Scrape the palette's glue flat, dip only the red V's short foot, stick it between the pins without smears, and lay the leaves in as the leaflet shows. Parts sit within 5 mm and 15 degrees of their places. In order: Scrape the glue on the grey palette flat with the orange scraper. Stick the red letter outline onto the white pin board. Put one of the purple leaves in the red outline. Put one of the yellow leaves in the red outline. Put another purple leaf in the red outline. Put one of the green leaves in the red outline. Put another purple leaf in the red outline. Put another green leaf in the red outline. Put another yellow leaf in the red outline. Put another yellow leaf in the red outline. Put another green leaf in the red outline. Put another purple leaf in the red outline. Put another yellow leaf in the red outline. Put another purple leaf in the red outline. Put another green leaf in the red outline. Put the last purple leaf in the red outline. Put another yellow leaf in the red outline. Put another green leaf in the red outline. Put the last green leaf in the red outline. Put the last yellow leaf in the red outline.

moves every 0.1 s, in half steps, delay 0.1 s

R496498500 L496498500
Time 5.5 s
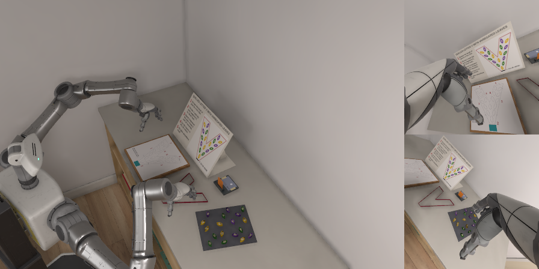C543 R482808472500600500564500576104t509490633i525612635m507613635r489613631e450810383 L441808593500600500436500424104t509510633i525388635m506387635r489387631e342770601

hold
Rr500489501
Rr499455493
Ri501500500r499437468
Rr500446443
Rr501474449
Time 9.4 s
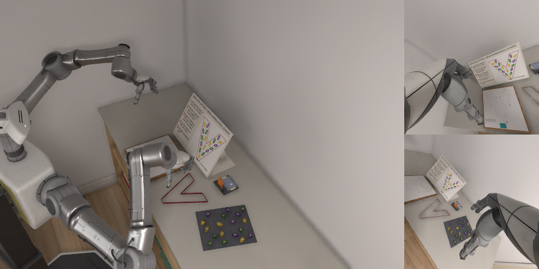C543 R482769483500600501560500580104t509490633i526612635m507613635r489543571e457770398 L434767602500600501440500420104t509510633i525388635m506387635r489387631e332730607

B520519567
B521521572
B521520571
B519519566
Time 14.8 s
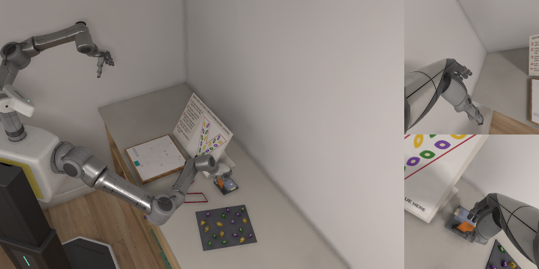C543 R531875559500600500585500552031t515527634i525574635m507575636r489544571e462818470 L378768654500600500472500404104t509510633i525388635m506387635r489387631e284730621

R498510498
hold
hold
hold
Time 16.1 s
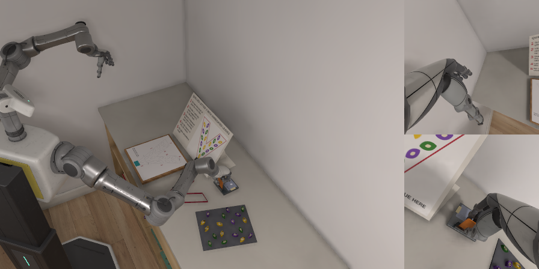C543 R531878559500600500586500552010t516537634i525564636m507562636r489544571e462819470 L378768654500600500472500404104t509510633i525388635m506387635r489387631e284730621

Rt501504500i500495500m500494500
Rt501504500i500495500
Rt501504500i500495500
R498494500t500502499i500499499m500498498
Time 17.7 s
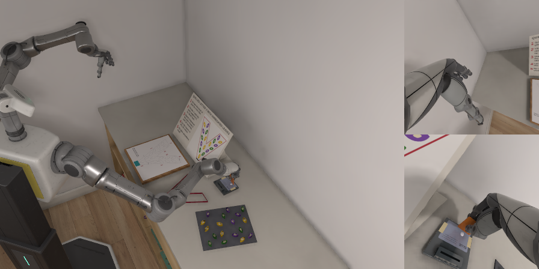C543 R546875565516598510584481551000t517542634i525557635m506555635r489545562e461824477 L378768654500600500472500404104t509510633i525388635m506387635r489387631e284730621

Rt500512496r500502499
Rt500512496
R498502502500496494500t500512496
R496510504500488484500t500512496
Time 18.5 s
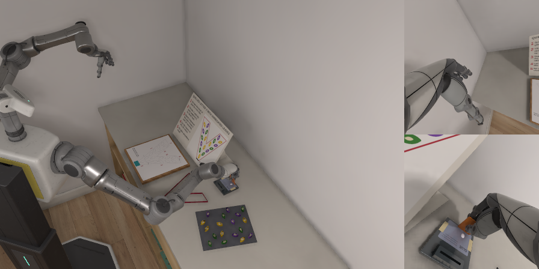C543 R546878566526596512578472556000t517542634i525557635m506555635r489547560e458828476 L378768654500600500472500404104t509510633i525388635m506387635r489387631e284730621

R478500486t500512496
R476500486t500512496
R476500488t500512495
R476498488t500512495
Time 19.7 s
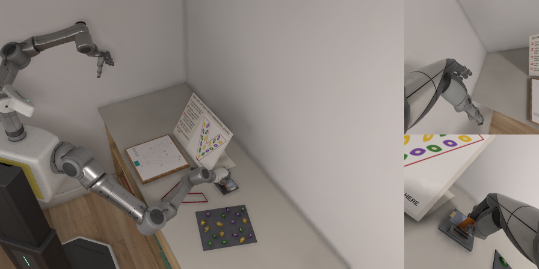C543 R535878559526596513577471557000t517542633i525557635m507555635r489547560e453830465 L378768654500600500472500404104t509510633i525388635m506387635r489387631e284730621

R498474498498500504500t499512496e520474498
R494470500496500508500t499512496e528462499
R488474500492500514500t499512496
R484480500488500520500t499512496
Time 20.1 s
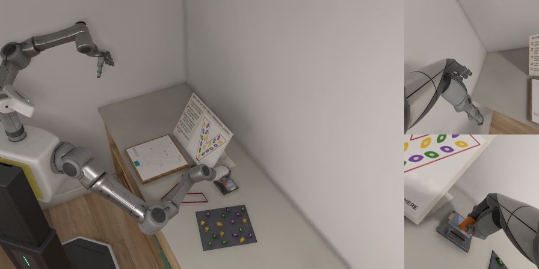C543 R534873559522597511578476557000t517542633i525557635m507555635r489547560e457823464 L378768654500600500472500404104t509510633i525388635m506387635r489387631e284730621

R482490498486500522500t499512496
R486500498490500520500t499512496
R490504498494500512500t499512496
Rt499512496
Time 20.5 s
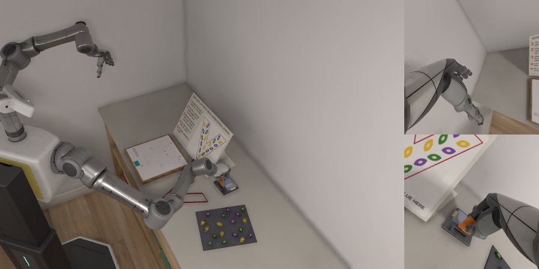C543 R531873558509600503581492558000t517542634i525557635m507555635r489547560e462816465 L378768654500600500472500404104t509510633i525388635m506387635r489387631e284730621

Rt499512495
Rt499512495
Rt499512495
R496500498500500502500t498512496
R494504498502498502500t498512496
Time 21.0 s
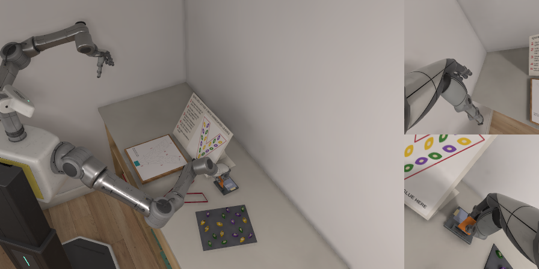C543 R531873558508600502581493559000t517542633i525557635m507555635r489547560e462816465 L378768654500600500472500404104t509510633i525388635m506387635r489387631e284730621

R494504498504496502500t498512496
R496502498t498512496
Rt498512496
R498498500t498512496
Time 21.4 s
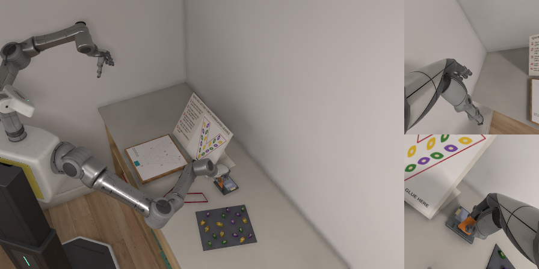C543 R530874558506600504580493560000t517542634i525557635m507555635r489547560e461816465 L378768654500600500472500404104t509510633i525388635m506387635r489387631e284730621

Rt498512496
Rt498512495
Rt498512495
Rt498512495
R498500498t498512496
R498502500t498512496
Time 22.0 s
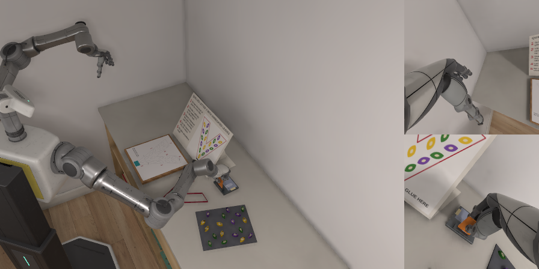C543 R530875558506600504580493560000t517542633i525557635m507555635r489547560e461816465 L378768654500600500472500404104t509510633i525388635m506387635r489387631e284730621

R500504502t498512496
R500504500502502498500t498512496
R498506498t498512496
R496506498t498512496
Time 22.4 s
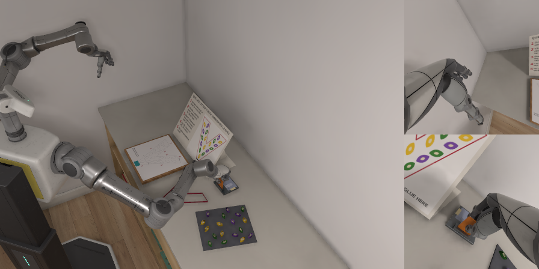C543 R530876559507600504580492559000t517542633i525557635m507555635r489547560e461818465 L378768654500600500472500404104t509510633i525388635m506387635r489387631e284730621

R496506498t498512496
R496506498t498512496
Rt498512496
Rt498512496
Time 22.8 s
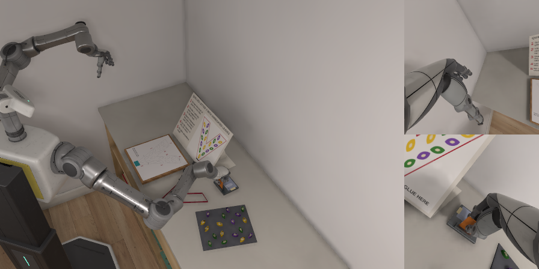C543 R530878559507600504580492559000t517542634i525557635m507555635r489547560e460819466 L378768654500600500472500404104t509510633i525388635m506387635r489387631e284730621

Rt498512495
Rt498512495
Rt499506498i499498499m500497499
Rt500500501i500500501m500499500
Rt500499500i500501500m500501500
hold
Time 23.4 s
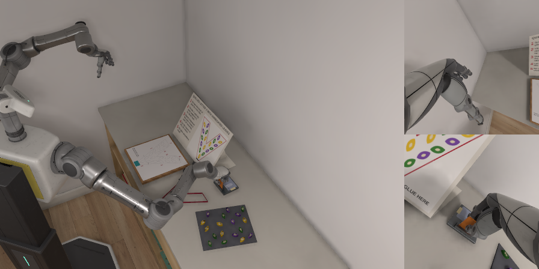C543 R530878559507600504580492559000t517541634i525558636m507556635r489547560e460819466 L378768654500600500472500404104t509510633i525388635m506387635r489387631e284730621

Rt500499499i500501499m500501499
Rt500499500i500502500m500501500
Rt499495500i500505500m500506500
Rt499491500i500509500m500512500r500498505
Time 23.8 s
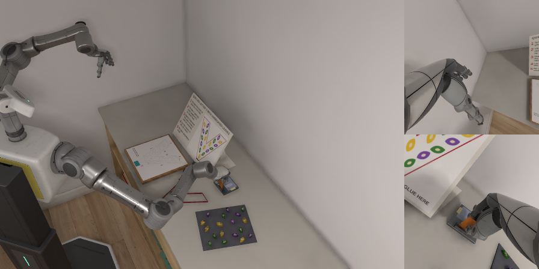C543 R530878559507600504580492559002t517540634i525559635m507557635r489547560e460819466 L378768654500600500472500404104t509510633i525388635m506387635r489387631e284730621

Rt498489500i500512500m500514500
Rt498488500i500513500m500514500r500499506
Rt498488501i500512501m500512501r500499506
Rt498488500i500512500m500511500
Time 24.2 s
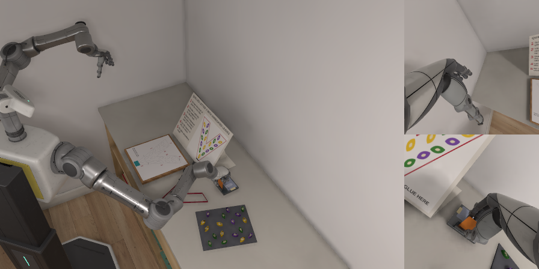C543 R530878559507600504580492559030t515527634i525573635m507573635r489545566e460819466 L378768654500600500472500404104t509510633i525388635m506387635r489387631e284730621

Rt498488500i500511500m500511500r500498504
Rt498489500i500511500m500511500r500499502
Rt498489500i500511500m500511500
Rt498490500i500510500m500510500
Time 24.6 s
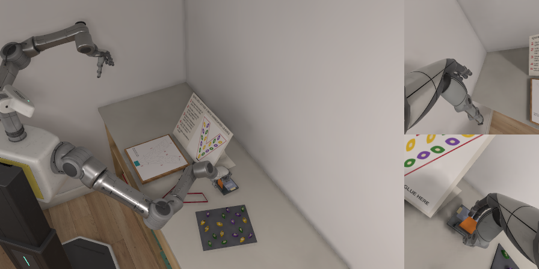C543 R530878559507600504580492559058t512513634i525587635m507587635r489543571e460819466 L378768654500600500472500404104t509510633i525388635m506387635r489387631e284730621

Rt499494500
Rt500498500
hold
hold
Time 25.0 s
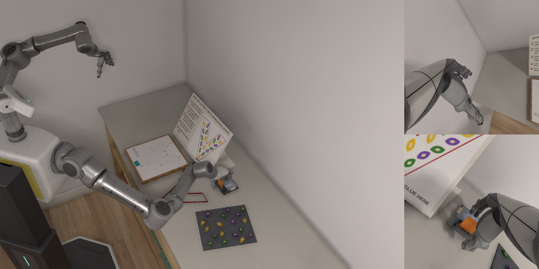C543 R530878559507600504580492559073t511506634i525595635m507595635r489543571e460819466 L378768654500600500472500404104t509510633i525388635m506387635r489387631e284730621

R498490500
R498480500
R498466498
R496452498
R498446498
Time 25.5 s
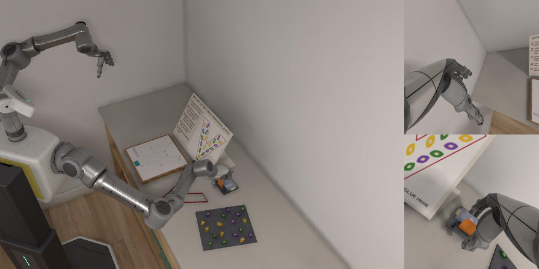C543 R530873559507600504580492559073t511506634i525595635m507595635r489543571e461816464 L378768654500600500472500404104t509510633i525388635m506387635r489387631e284730621

R498450500
R490460496500494502500
R478472490498486506500
R458486479498472508500
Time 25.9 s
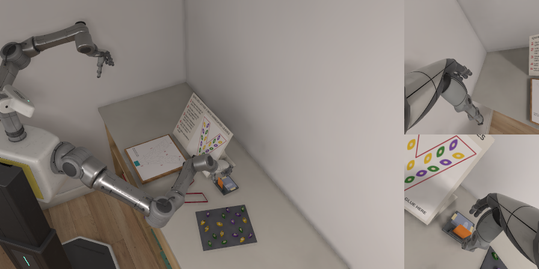C543 R529865558506600504579493561073t511506634i525595635m507595635r489543571e463809461 L378768654500600500472500404104t509510633i525388635m506387635r489387631e284730621

R437498469498456510500
R421508463498446510500e501422452
R415512462496440510500e503418462
R411516462496440506500e503424472
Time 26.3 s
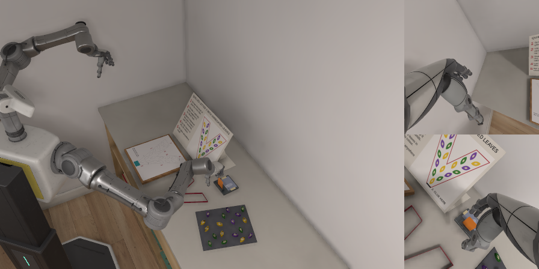C543 R516865552499600503555498583073t511506634i525595635m507595635r489543571e463795451 L378767654500600500472500404104t509510633i525388635m506387635r489387631e284730621

R409520464496440504500e500434478
R411522464498440502500e498452484
R415522466500444498500e494470484
R431522471502454496500
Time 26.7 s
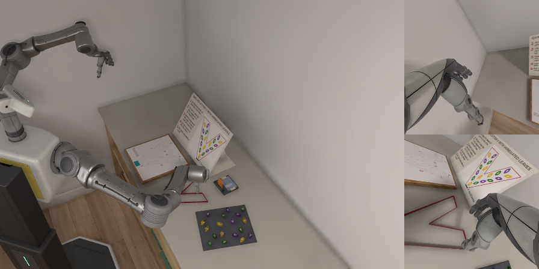C543 R498870544498600499516501599073t511506634i525595635m507595635r489543571e461784445 L378768654500600500472500404104t509510633i525388635m506387635r489387631e284730621

R450524479502468498500
R470518487500480500500
R486508494
R494500498
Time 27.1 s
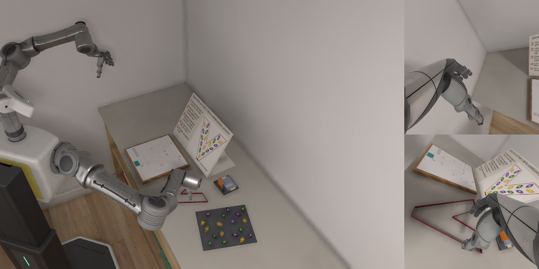C543 R490874541500600500495500600073t511506634i525595635m507595635r489543571e460785444 L378768654500600500472500404104t509510633i525388635m506387635r489387631e284730621

hold
hold
R498514500
R498532502
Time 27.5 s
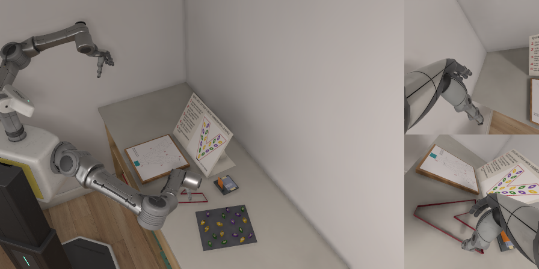C543 R489875541500600500495500600073t511506634i525595635m507595635r489543571e461785444 L378767654500600500472500404104t509510633i525388635m506387635r489387631e284730621

R498540502
R496538500502500498500
R496534498
R496526498
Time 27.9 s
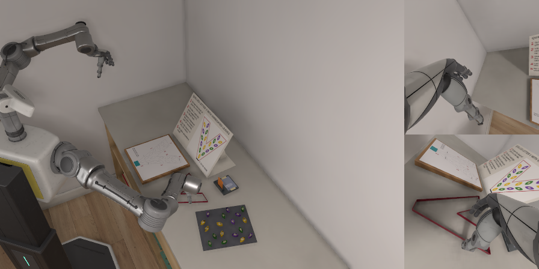C543 R489884541500600500495500600073t511506634i525595635m507595635r489543571e460792445 L378768654500600500472500404104t509510633i525388635m506387635r489387631e284730621

R498516498500500500500
R498510498
hold
hold
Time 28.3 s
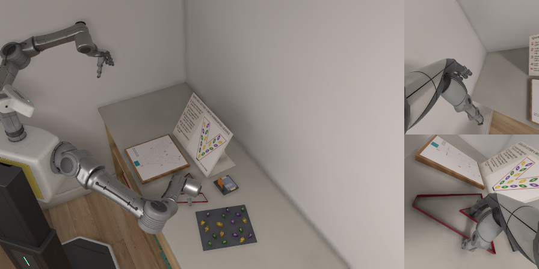C543 R489887541500600500495500600073t511506634i525595635m507595635r489543571e460794446 L378768654500600500472500404104t509510633i525388635m506387635r489387631e284730621

hold
Rt501503500i500496500m500496500
Rt501507500i500492500m500493500
Rt502510500i500489500m500490500
Rt502511500i500489500m500489500
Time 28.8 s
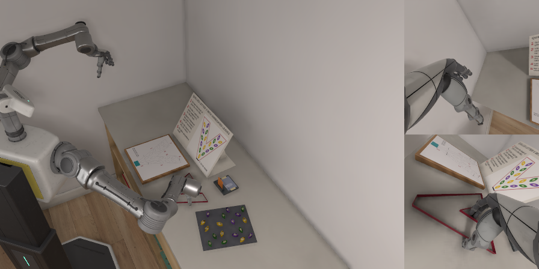C543 R489887541500600500495500600060t512512634i525588635m507589635r489543571e460794446 L378768654500600500472500404104t509510633i525388635m506387635r489387631e284730621

Rt501509500i500495500m500495500
Rt500499500i501500500m500499500
Rt500504500i500499500m500499500r500500499
Rt500505499i500497500m500498499r500500497
R498494500t500506499m500497499
R498490500t500506499i499496499m500496499r500500497
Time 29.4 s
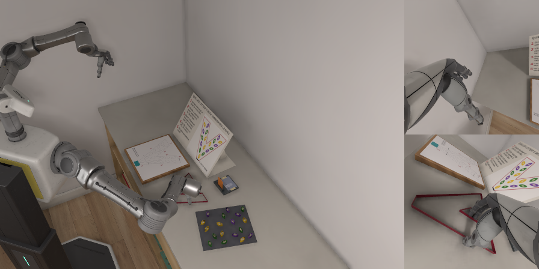C543 R489887541500600500495500600054t513515634i526585635m507585635r489543569e460794446 L378768654500600500472500404104t509510633i525388635m506387635r489387631e284730621

R498480498t500506500i499496500r500500497
R496468498r500500497
R502460492502506500500r500501497
R516456482502516500500
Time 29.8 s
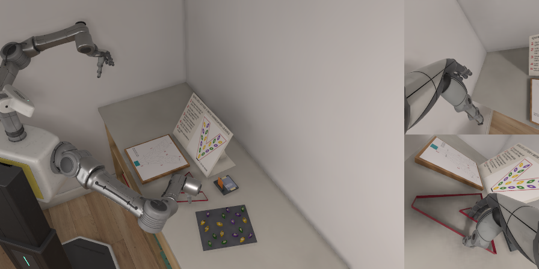C543 R489882541500600500495500600053t513515634i525584636m507584635r489544566e460790444 L378768654500600500472500404104t509510633i525388635m506387635r489387631e284730621

R535452469504532500500
R555448457504548498500
R569450449506560496500
R577452449506564494500
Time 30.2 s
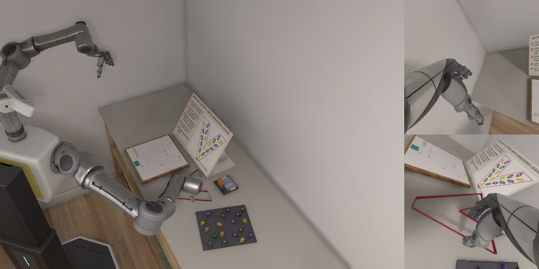C543 R499872534501600503521497598053t513514634i525584636m507584635r489544564e454788436 L378768654500600500472500404104t509510633i525388635m506387635r489387631e284730621

R583452456504568494500
R587454462502570492500
R589458470500570492500
R590460476498570492500
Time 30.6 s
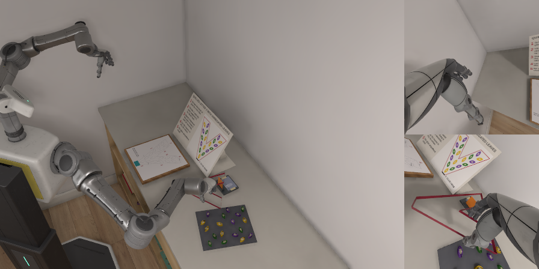C543 R517863526506600504564493576053t513514634i525584636m507584635r489544564e448802433 L378767654500600500472500404104t509510633i525388635m506387635r489387631e284730621

R594466486496568492500
R598476496494568492500
R594496506492564494500
R584522516492556494500
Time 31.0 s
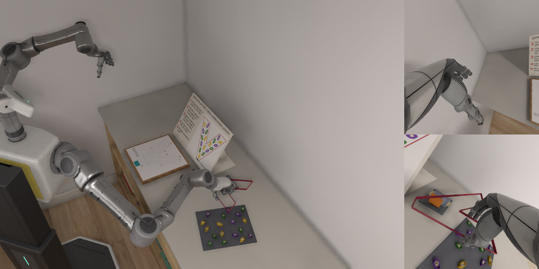C543 R537857523510599498592491537053t513514634i525584636m507584635r489544564e455811447 L378768654500600500472500404104t509510633i525388635m506387635r489387631e284730621

R562548519492540496500
R540570517494524496500
R520574510496514498500
R506562504
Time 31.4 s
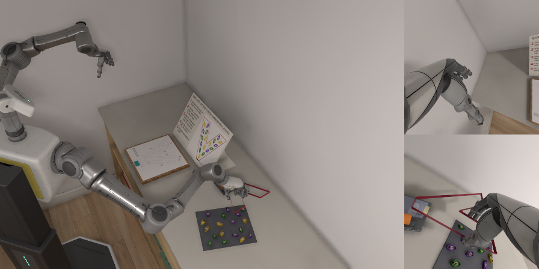C543 R549869527510599491599492513053t513514634i525584636m507584635r489544564e458820462 L378768654500600500472500404104t509510633i525388635m506387635r489387631e284730621

R500538502
hold
R496502500
R496498500
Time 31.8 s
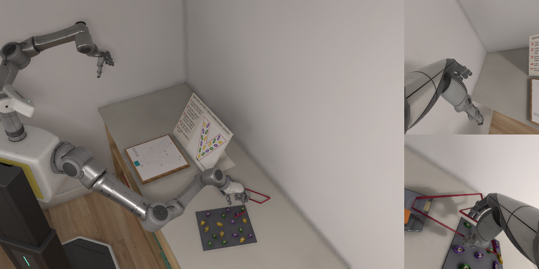C543 R550876527510599490599491512053t513514634i525584636m507584635r489544564e458823464 L378767654500600500472500404104t509510633i525388635m506387635r489387631e284730621

hold
hold
R498502500504502498500
R498508500508502500500e498506502
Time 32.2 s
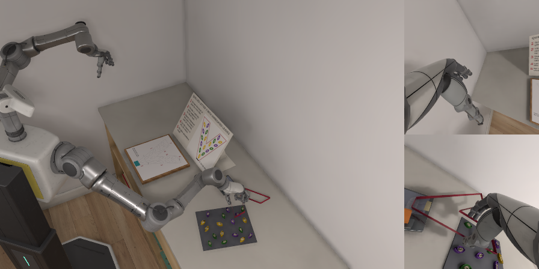C543 R550876527510599491599491511053t513514634i525584636m507584635r489544564e457823465 L378768654500600500472500404104t509510633i525388635m506387635r489387631e284730621

R498514500e498506504
R498512498504500500500e500506508
R498510500
R498506500
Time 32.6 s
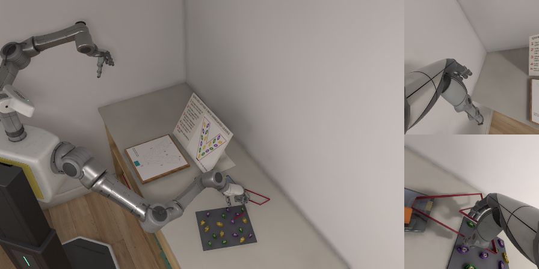C543 R550880528510599494599491510053t513514634i525584636m507584635r489544564e456824465 L378767654500600500472500404104t509510633i525388635m506387635r489387631e284730621

hold
hold
R498496498498500500500
R500496498498500502500
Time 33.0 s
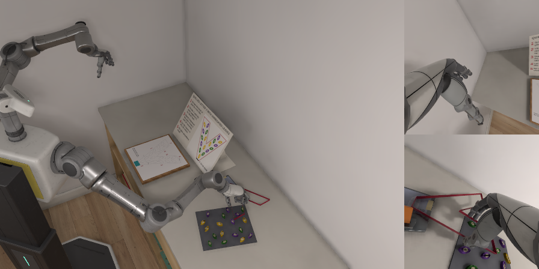C543 R550880528510599494599491511053t513514634i525584636m507584635r489544564e456824465 L378768654500600500472500404104t509510633i525388635m506387635r489387631e284730621

R500496500498500504500
R500494500498500506500
R498494500498500506500
R498494500498500504500
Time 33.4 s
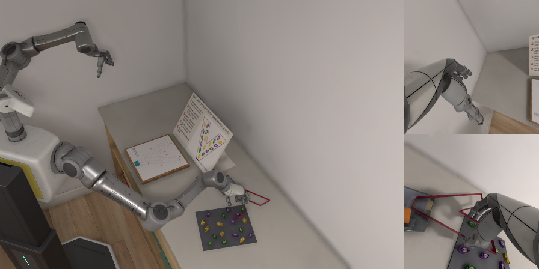C543 R550880528506600492599495511053t513514634i525584636m507584635r489544564e458823466 L378768654500600500472500404104t509510633i525388635m506387635r489387631e284730621

R498496500496500504500
R500494500496500504500
hold
hold
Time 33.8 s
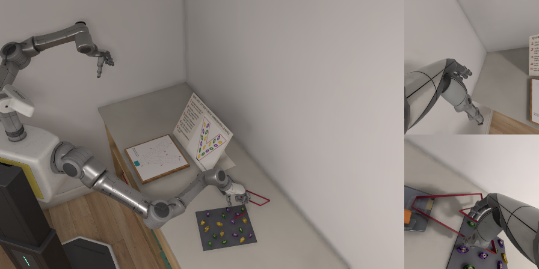C543 R550879528504599490599498511053t513514634i525584636m507584635r489544564e459822468 L378768654500600500472500404104t509510633i525388635m506387635r489387631e284730621

hold
R498492498
R498486500
R498474500
R496464498
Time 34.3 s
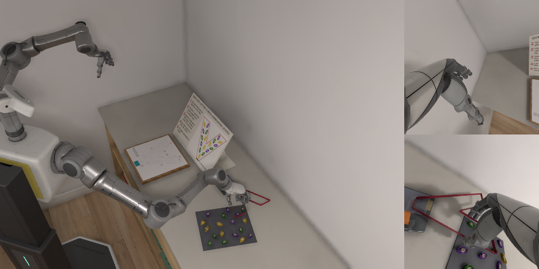C543 R550878528504599490599497511053t513514634i525584636m507584635r489544564e460821467 L378768654500600500472500404104t509510633i525388635m506387635r489387631e284730621

R494446498500498500500
R490430498500492500500
R476412500502480500500
R458404501502466502500
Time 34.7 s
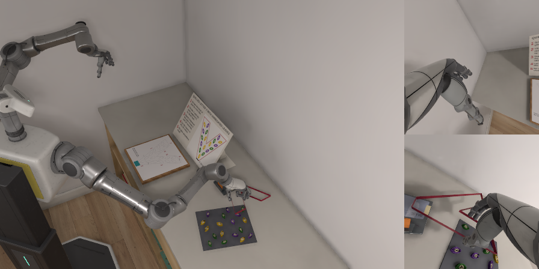C543 R549866528504599490599497515053t513514634i525584636m507584635r489544564e461815461 L378768654500600500472500404104t509510633i525388635m506387635r489387631e284730621

R436410509502450502500e493440432
R420428517502438502500e487444432
R405450528502432502500e483456440
R401468538504430504500
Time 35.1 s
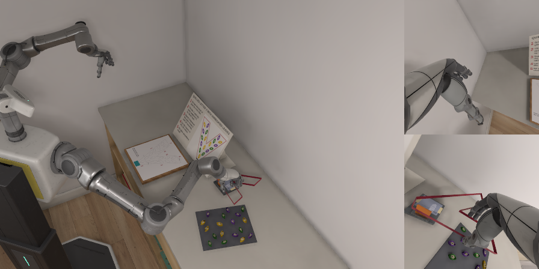C543 R536850530507600493587497550053t513514634i525584636m507584635r489544564e458804447 L378767654500600500472500404104t509510633i525388635m506387635r489387631e284730621

R399484546504434506500
R401496552502440506500
R405504556502448506500
R407510560504452506500
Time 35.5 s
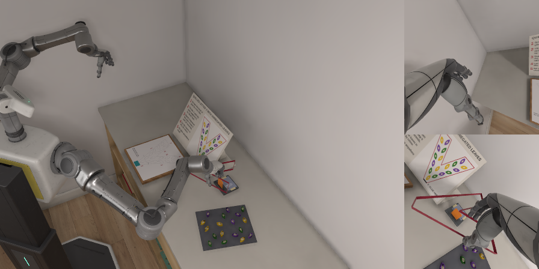C543 R516847541507600498556498583053t513514634i525584636m507584635r489544564e457799443 L378768654500600500472500404104t509510633i525388635m506387635r489387631e284730621

R409514564504456506500
R411518568502460506500
R415522570502466506500
R417524572502470506500
